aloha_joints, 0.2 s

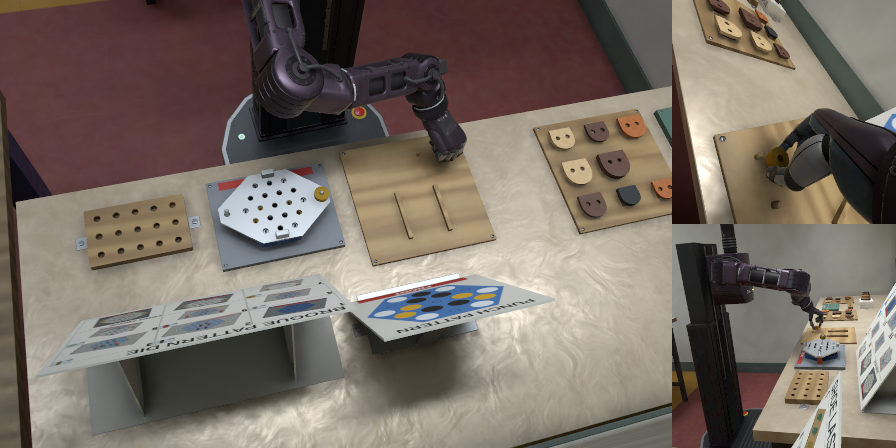R joints 80 9 -110 108 34 -65 86, 417 128 831, 0 0 -100, 84 54 0, 12, tips 13 22 104, 12 56 105, 5 37 58, -9 34 52, -18 34 47. Torso joints 644. Base. Camera 964 -362 1908, -38 20 -90, 29 95 9
[1.402, 0.149, -1.922, 1.888, 0.601, -1.139, 1.493, 0.15, 0.013, 0.022, 0.104, 0.012, 0.056, 0.105, 0.005, 0.037, 0.058, -0.009, 0.034, 0.052, -0.018, 0.034, 0.047, 0.644, 0.000, 0.000, 0.000]

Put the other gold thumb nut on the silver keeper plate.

[1.479, 0.165, -1.887, 1.948, 0.683, -1.170, 1.492, 0.00, 0.014, 0.039, 0.099, 0.015, 0.038, 0.099, 0.005, 0.037, 0.056, -0.009, 0.034, 0.051, -0.018, 0.033, 0.046, 0.645, 0.000, 0.000, 0.000]
